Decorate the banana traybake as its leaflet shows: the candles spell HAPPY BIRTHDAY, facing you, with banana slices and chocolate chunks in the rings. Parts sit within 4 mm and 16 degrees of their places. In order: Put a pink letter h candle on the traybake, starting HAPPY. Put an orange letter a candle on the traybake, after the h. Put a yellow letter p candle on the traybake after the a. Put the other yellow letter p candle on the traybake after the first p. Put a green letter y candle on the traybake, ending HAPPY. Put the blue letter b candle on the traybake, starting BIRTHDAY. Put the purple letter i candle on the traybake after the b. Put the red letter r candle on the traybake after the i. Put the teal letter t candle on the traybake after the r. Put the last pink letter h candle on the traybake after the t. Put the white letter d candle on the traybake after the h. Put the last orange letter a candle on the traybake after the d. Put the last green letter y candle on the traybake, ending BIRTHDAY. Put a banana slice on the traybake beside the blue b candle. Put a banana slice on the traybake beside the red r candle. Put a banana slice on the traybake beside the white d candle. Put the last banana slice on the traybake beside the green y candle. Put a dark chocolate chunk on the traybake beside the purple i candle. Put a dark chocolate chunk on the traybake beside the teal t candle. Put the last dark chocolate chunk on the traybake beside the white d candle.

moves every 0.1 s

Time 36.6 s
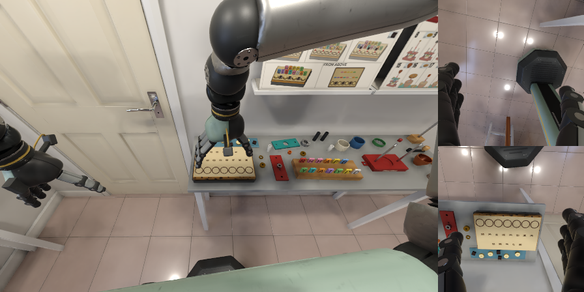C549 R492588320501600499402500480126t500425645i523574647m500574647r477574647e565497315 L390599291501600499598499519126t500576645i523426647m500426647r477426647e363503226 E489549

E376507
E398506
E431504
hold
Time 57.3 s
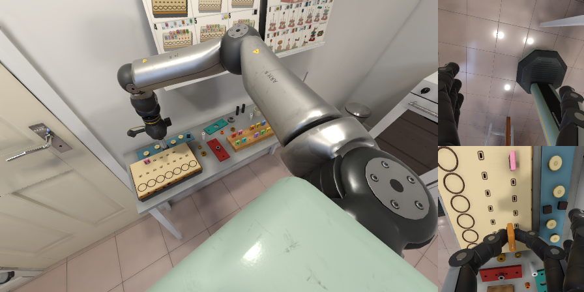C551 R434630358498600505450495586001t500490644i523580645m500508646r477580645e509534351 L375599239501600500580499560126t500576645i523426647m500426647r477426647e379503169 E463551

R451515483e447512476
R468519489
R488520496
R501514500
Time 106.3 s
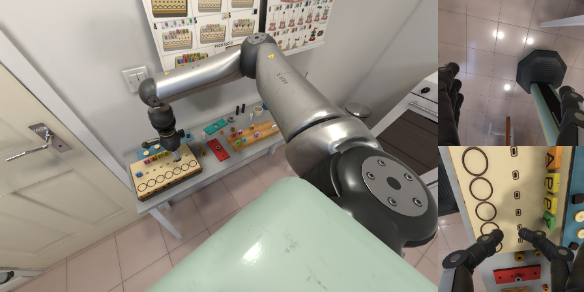C551 R453636352497600505451495587019t500481645i523601631m500518647r477602629e520539355 L375599239501600500580499560126t500576645i523426647m500426647r477426647e379503169 E463551

R560500527e555496508
R561500527e556498504
R561499527500501500500e557501500
R561499527e556502496
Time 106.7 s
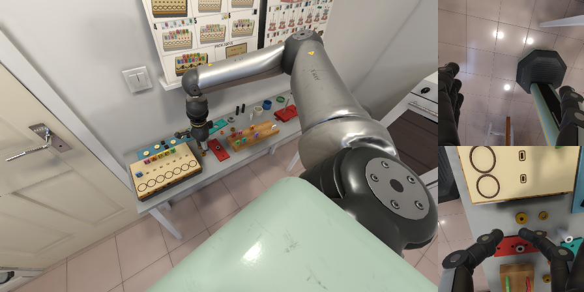C551 R479636364497600505451495587019t500481645i523601631m500518647r477602629e546538357 L375599239501600500580499560126t500576645i523426647m500426647r477426647e379503169 E463551

R560500527e553502492
R560500528500501499500
R559499527
R560499527
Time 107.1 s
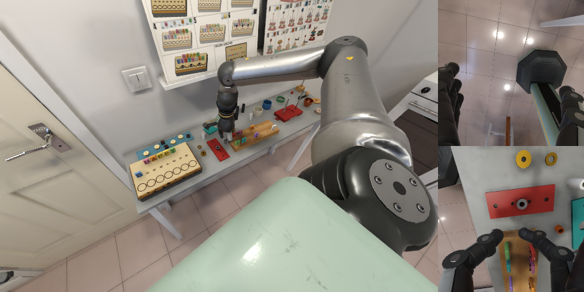C551 R505636376497600504452495588019t500481645i523601631m500518647r477602629e570540352 L375599240501600500580499560126t500576645i523426647m500426647r477426647e379503169 E463551

R561499527
R560500526e536504482
R560501526
R557502526
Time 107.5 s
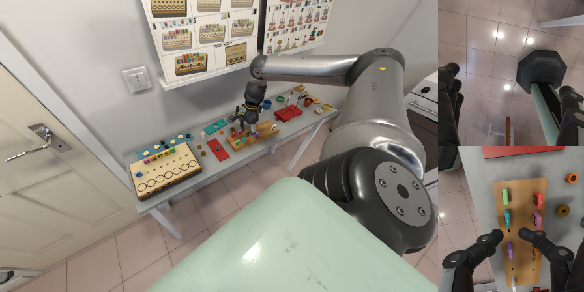C551 R531637388497600504452495588019t500481645i523601631m500518647r477602629e587543343 L375599240501600500580499560126t500576645i523426647m500426647r477426647e378503169 E463551

R551506523500501499500
R536511516
R521512508
R509507503
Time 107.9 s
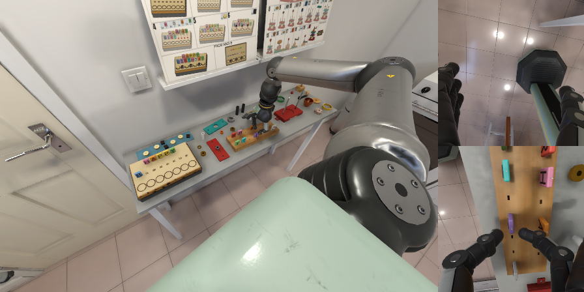C551 R545641395498600504453496588019t500481645i523601631m500518647r477602629e592546339 L375599240501600500580499560126t500576645i523426647m500426647r477426647e378503169 E463551

R501501500501500500500
hold
hold
hold
hold
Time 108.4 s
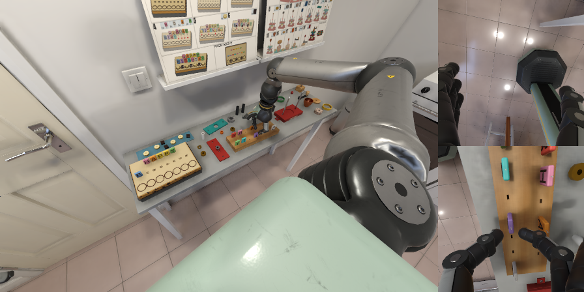C551 R545641395498600505453495588019t500481645i523601631m500518647r477602629e593547339 L375599240501600500580499560126t500576645i523426647m500426647r477426647e378503169 E463551

R499499498
R498498498
hold
hold
hold
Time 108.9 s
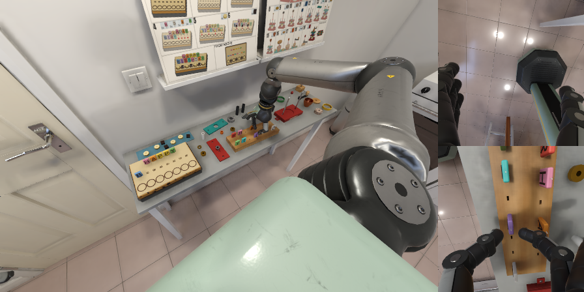C551 R544641395498600505453495588019t500481645i523601631m500518647r477602629e593547339 L375599240501600500580499560126t500576645i523426647m500426647r477426647e378503169 E463551

R501510499
R501520499t500502500i500502498m500498500
R501521499t500505500m500495500
R500516500
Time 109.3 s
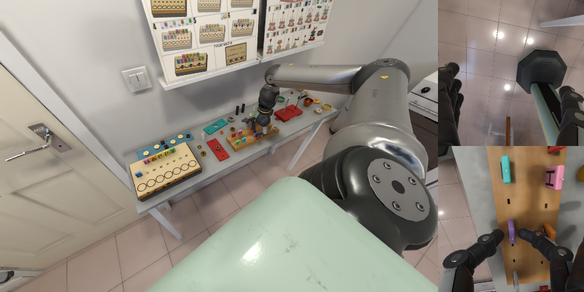C551 R545648395498600504453495588016t500482645i523600631m500516647r477602629e591548341 L375599240501600500580499560126t500576645i523426647m500426647r477426647e378503169 E463551

R500508499t500505500m500495500
Rt500505500m500495500
R500499499t500505500m500495500
Rt500505500m500495500
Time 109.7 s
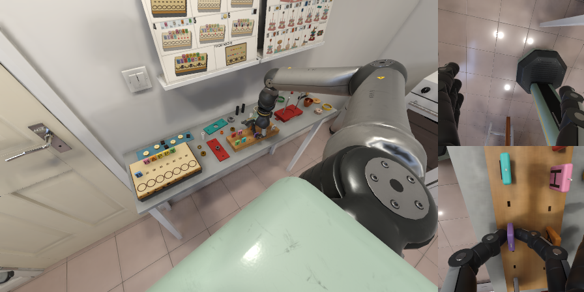C551 R545651395498600504453495588006t500487645i523600631m500511647r477602629e591548341 L375599240501600500580499560126t500576645i523426647m500426647r477426647e378503169 E463551

R500498499t500505498i500502498m500491496
R500491499t500515492i500499500m500476486r500497503
R500484499t500524486i500496503m500464475r500494505
R500477498t500525484i500494504m500462473r500494505
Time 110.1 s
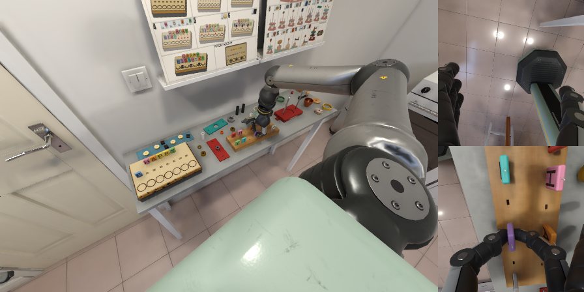C551 R544647395497600505453495588001t500490644i523596635m500509646r477600632e592548340 L375599240501600500580499560126t500576645i523426647m500426647r477426647e378503169 E463551

R497472497t500525485i500495503r500494505e501490498
R480471490i500497502r500494505e496489503
R460471482r500493505e487490509
R448479475e479489514
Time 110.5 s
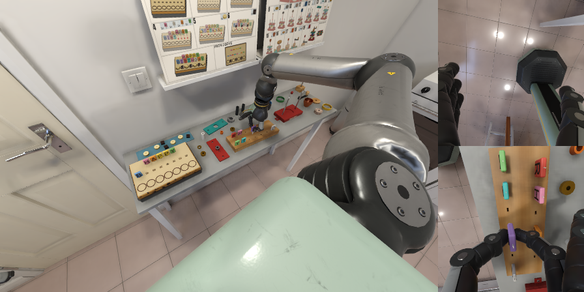C551 R535635391497600505453494588001t500490644i523587641m500509646r477592638e590544341 L375599240501600500580499560126t500576645i523426647m500426647r477426647e378503169 E463551

R443488473500499500500e472488517
R441495472i500502499r500496502
R441498472
R441499472r500496503
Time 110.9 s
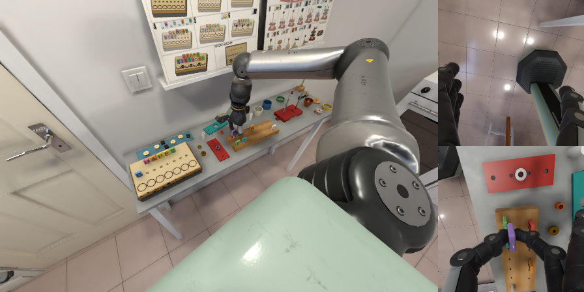C551 R510632379498600505452494588001t500490644i523587641m500509646r477587641e576540349 L375599240501600500580499560126t500576645i523426647m500426647r477426647e379503169 E463551

R442499472499499500500r500495503e454491517
R442499472r500496502e449492515
R442498472500499501500t500524486r500501499e448494512
R441499472r500500499e445495508
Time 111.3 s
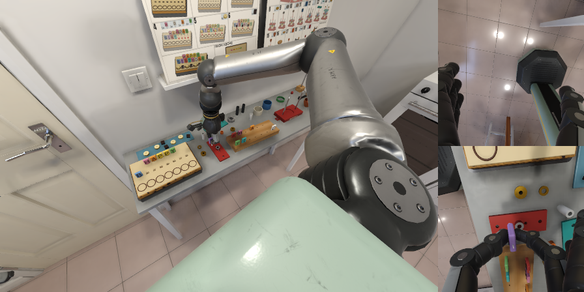C551 R484633367498600505451495587001t500490644i523589640m500509646r477583643e555537356 L375599240501600500580499560126t500576645i523426647m500426647r477426647e379503169 E463551

R442499473r500498501
R442499472500499500500
R442499472r500496502
R442499472e441499492
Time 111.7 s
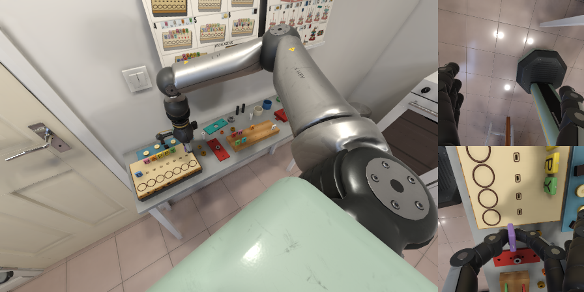C551 R459632355498600505450495587001t500490644i523589640m500509646r477581644e529536356 L375598240501600500580499560126t500576645i523426647m500426647r477426647e379503169 E463551

R442499472500499501500
R442499473
R444500473
R446502474e445506474
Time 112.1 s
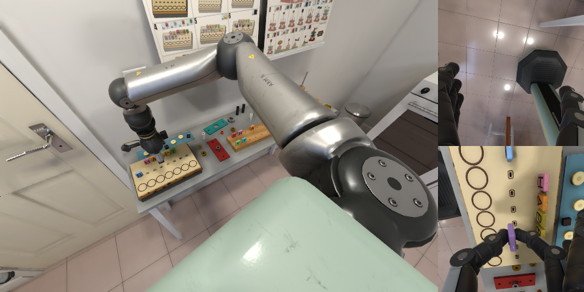C551 R433633343498600504449495586001t500490644i523589640m500509646r477579645e503538349 L375599239501600500580499560126t500576645i523426647m500426647r477426647e379503169 E463551

R453507477e452506473
R472514486
R491517496
R500511501
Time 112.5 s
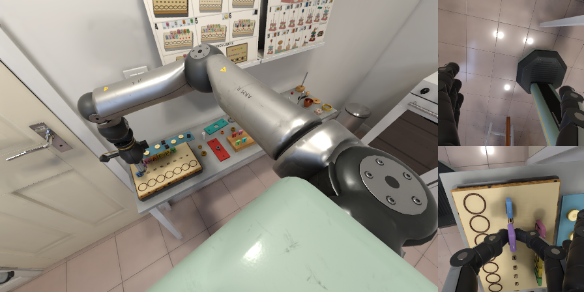C551 R419638337498600504449495586001t500490644i523589640m500509646r477579645e490541342 L375599240501600500580499560126t500576645i523426647m500426647r477426647e380503169 E463551

hold
R502499500
hold
hold
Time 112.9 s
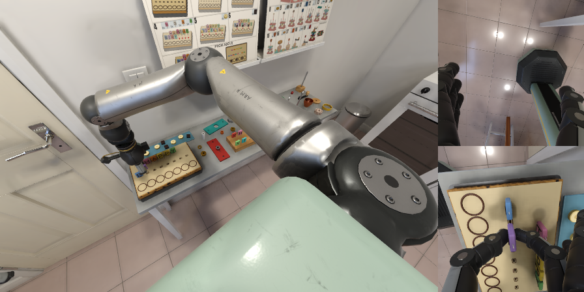C551 R419639337498600504449495586001t500490644i523589640m500509646r477579645e489542341 L375599240501600500580499560126t500576645i523426647m500426647r477426647e379503169 E463551

hold
R503499501
hold
hold
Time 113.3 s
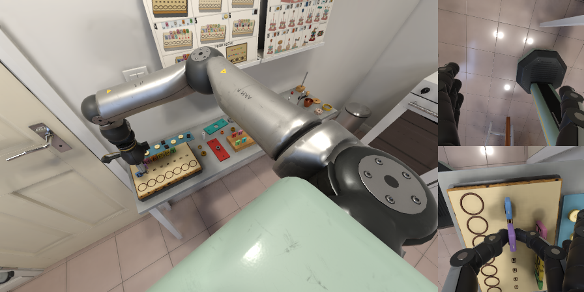C551 R419639337498600504449495586001t500490644i523589640m500509646r477579645e490542342 L375599240501600500580499560126t500576645i523426647m500426647r477426647e379503169 E463551

hold
R502501499
R502503499
R501503501
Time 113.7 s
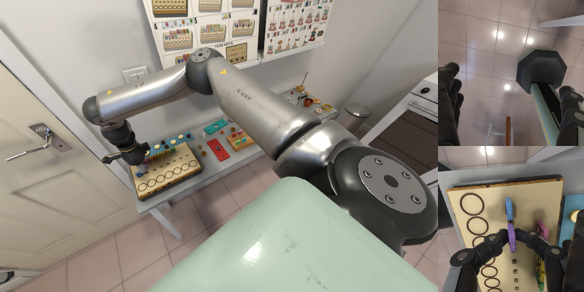C551 R419640337498600504449495586001t500490644i523589640m500509646r477579645e490542342 L375599240501600500580499560126t500576645i523426647m500426647r477426647e379503169 E463551

R499502503
R500501502
R503501498
R504501496
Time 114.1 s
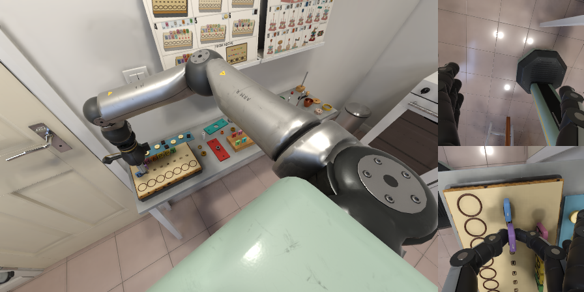C551 R419641337498600504449495586001t500490644i523589640m500509646r477579645e489543342 L375599240501600500580499560126t500576645i523426647m500426647r477426647e379503169 E463551

R504501496
R501500500
R499500504
R500501502
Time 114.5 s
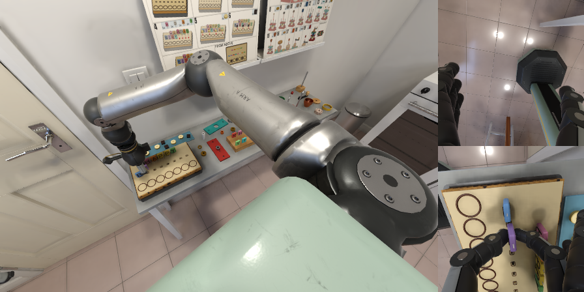C551 R419641338498600504449495586001t500490644i523589640m500509646r477579645e489543342 L375599240501600500580499560126t500576645i523426647m500426647r477426647e379503169 E463551

R502501499
hold
hold
hold
R502504499
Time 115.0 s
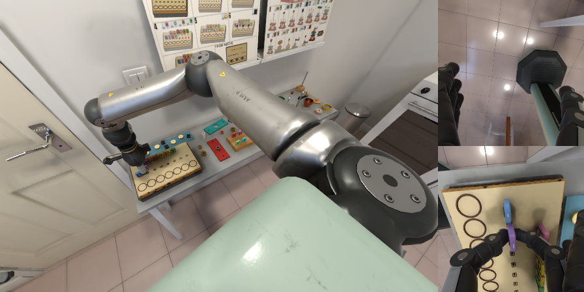C551 R419642338498600504449495586001t500490644i523589640m500509646r477579645e489544342 L375599240501600500580499560126t500576645i523426647m500426647r477426647e379503169 E463551

R502507499t500518490m500469481r500499500
R502508499t500506497m500488495
R502506499t500499500m500500501r500501500
R501504499m500501500r500501500
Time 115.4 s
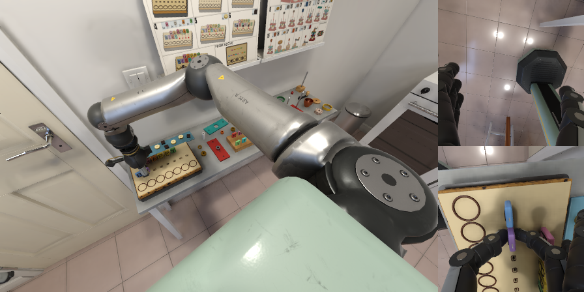C551 R419645337498600504449495586003t500489644i523589640m500510647r477578645e489546341 L375599240501600500580499560126t500576645i523426647m500426647r477426647e379503169 E463551

R501502499
Rt500500499m500500499
Rt500497499m500502499
Rt500493500i500505497m500506499r500508496
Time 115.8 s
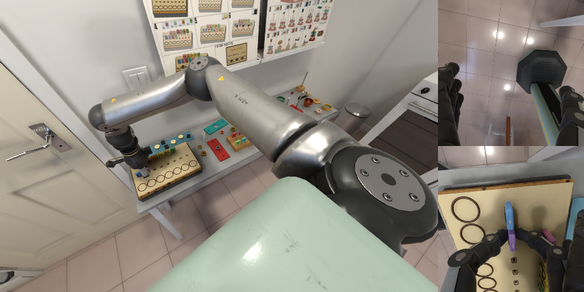C551 R419646337498600504449495586007t500487644i523589640m500512646r477579645e489546341 L375599240501600500580499560126t500576645i523426647m500426647r477426647e379503169 E463551

Rt500492501i500506496m500507500r500513492
Rt500495501m500504500r500514492
Ri500509493r500512492
Ri500508493r500511491
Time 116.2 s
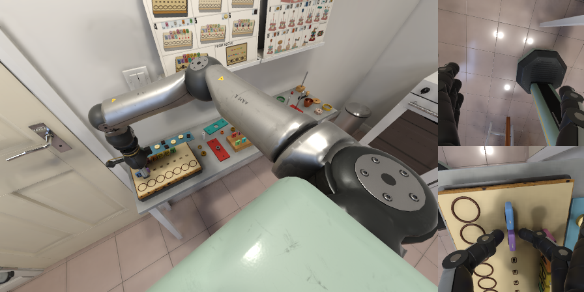C551 R419646337498600504449495586018t500481645i523595636m500517646r477594636e489546341 L375599240501600500580499560126t500576645i523426647m500426647r477426647e379503169 E463551

R502495500i500507494
R502485500r500506495
R507477503e507485504
R523477513i500504496e522482513
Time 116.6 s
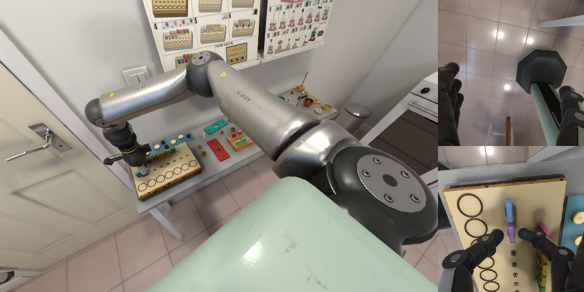C551 R420641338498600505449495586018t500481645i523599632m500517646r477603629e491543342 L375599240501600500580499560126t500576645i523426647m500426647r477426647e379503169 E463551

R540482523e537486521
R551491529i500504496e547493524
R555497532e551496522
R556500532500501500500i500504496e551497518
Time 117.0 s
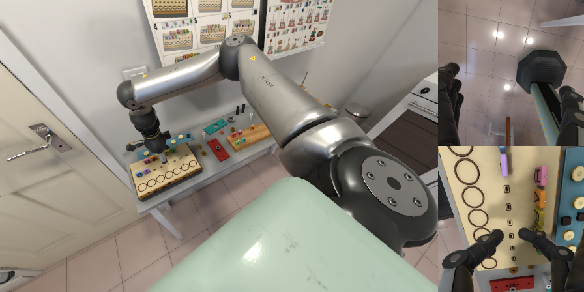C551 R440636350497600505449494586018t500481645i523599632m500517646r477603629e511538352 L375599240501600500580499560126t500576645i523426647m500426647r477426647e379503169 E463551

R555499531e551498514
R555499532e551498510
R556500532500501499500
R556499532
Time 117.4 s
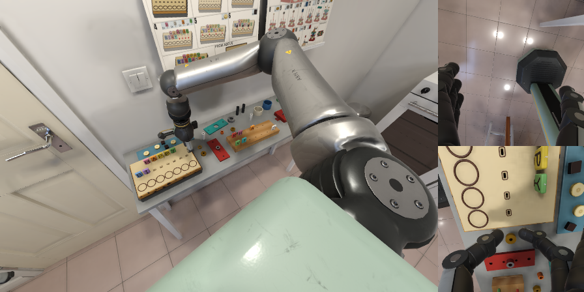C551 R464636364497600505451494587018t500481645i523599632m500517646r477603629e534537357 L375599239501600500580499560126t500576645i523426647m500426647r477426647e379503169 E463551

R556499532
R556500532500501500500e546500497
R555500531e542499494
R555499531500501500500
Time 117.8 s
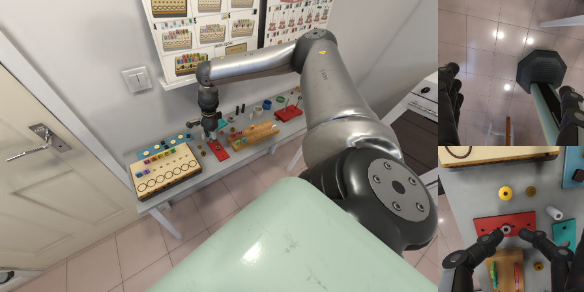C551 R488636378497600505452494587018t500481645i523599632m500517646r477603629e556537355 L375599239501600500580499560126t500576645i523426647m500426647r477426647e379503169 E463551

R555500531
R554503531
R549508528500501499500e523505493
R535512520e513504496
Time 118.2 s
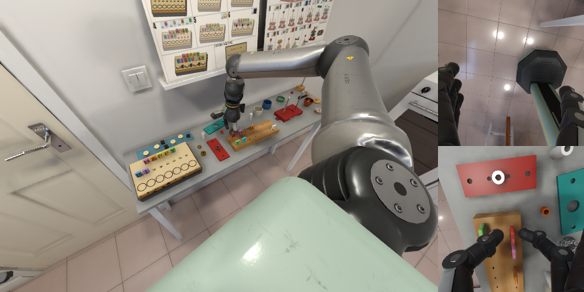C551 R511638391497600504453495588018t500481645i523599632m500517646r477603629e571540351 L375598240501600500580499560126t500576645i523426647m500426647r477426647e378503169 E463551

R519512511
R508507504
hold
hold
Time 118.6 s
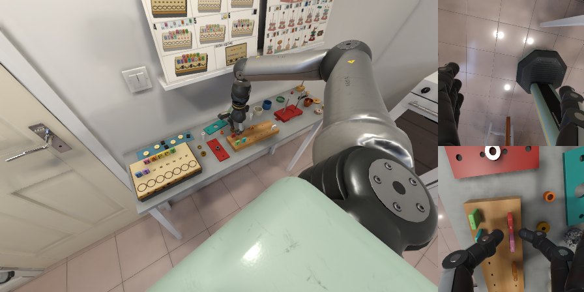C551 R516642394498600504453495588018t500481645i523599632m500517646r477603629e573542351 L375599240501600500580499560126t500576645i523426647m500426647r477426647e379503169 E463551

hold
R500499499
hold
R499500498
R498499498
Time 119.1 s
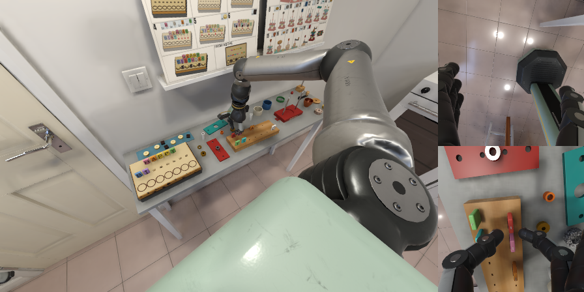C551 R515642394498600504453495588018t500481645i523599632m500517646r477603629e573542351 L375599240501600500580499560126t500576645i523426647m500426647r477426647e378503169 E463551

hold
R500499499
hold
hold
R501507499
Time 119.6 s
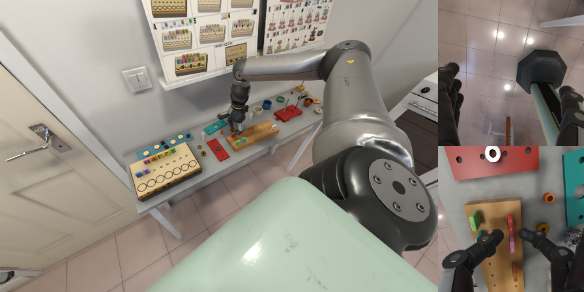C551 R515642394497600504453495588018t500481645i523599632m500517646r477603629e572542351 L375599240501600500580499560126t500576645i523426647m500426647r477426647e378503169 E463551

R501517500i500504497
R501521500t500503500m500497500
R500519499t500504500
R500511499t500504500m500496500
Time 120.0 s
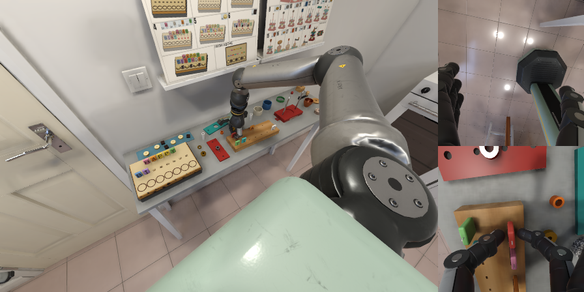C551 R515651394498600504453495588014t500484645i523602629m500515646r477603629e571545352 L375599240501600500580499560126t500576645i523426647m500426647r477426647e379503169 E463551

R501504499t500504500m500496500
Rt500504500
Rt500504500m500496500
Rt500504500m500496500
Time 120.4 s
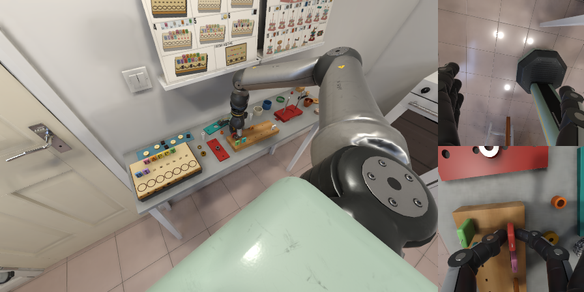C551 R515651394498600504453495588006t500487645i523603629m500512646r477603629e571546352 L375599240501600500580499560126t500576645i523426647m500426647r477426647e378503169 E463551

Rt500504500
R500496499t500507497i500498501m500489495r500499501
R500489499t500516492i500495504m500475486r500496503
R500481499t500525485i500494505m500463475r500493506
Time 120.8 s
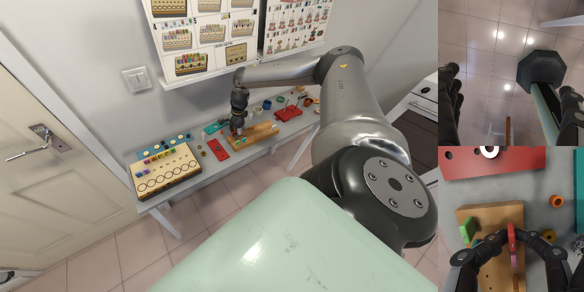C551 R515648394497600505453495588002t500490644i523600631m500510646r477600632e571545352 L375599240501600500580499560126t500576645i523426647m500426647r477426647e379503169 E463551

R499473498i500494505m500464475r500494505e503487498
R491469493t500525485i500494505m500463475r500494505
R472469482t500524486i500493505r500494505
R454474472i500493504r500493505
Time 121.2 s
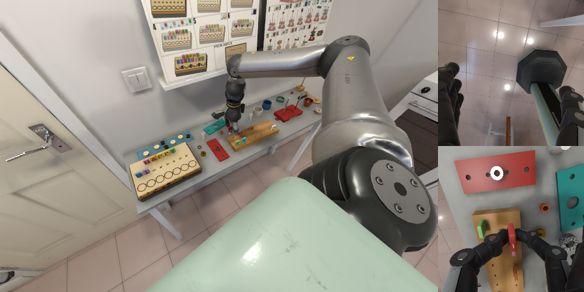C551 R507635389497600505453494588001t500491644i523592638m500509645r477593637e570540351 L375599240501600500580499560126t500576645i523426647m500426647r477426647e378503169 E463551

R444484467500499500500i500493504
R440492464i500493504e457491510
R442497463500499500500i500493504r500497502e451492509
R441498464500499500500i500493504e448496507
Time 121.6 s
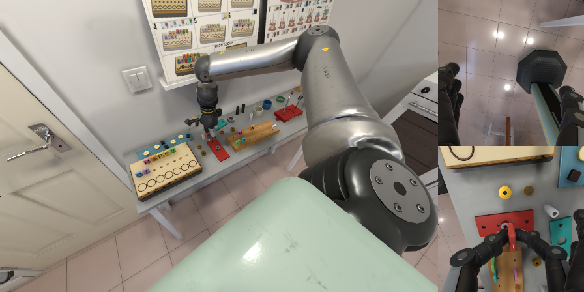C551 R481632374498600505451494587001t500491644i523583642m500509645r477588640e554536356 L375599240501600500580499560126t500576645i523426647m500426647r477426647e379503169 E463551

R441499464499499500500i500493503e445498504
R442499464e443498500
R442499464500499501500
R441499463
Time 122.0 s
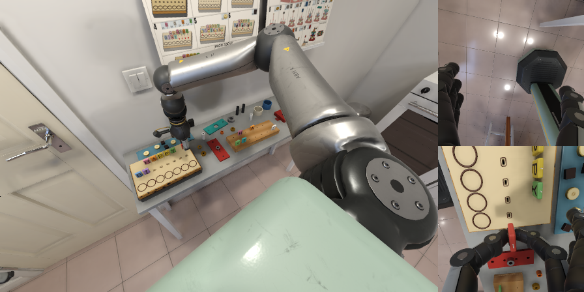C551 R455632359498600505450495587001t500491644i523578645m500509645r477587641e529535356 L375599240501600500580499560126t500576645i523426647m500426647r477426647e379503169 E463551

R442499465500499500500
R443500465500499500500e439504482
R445503466500499501500e445503479
R453507471
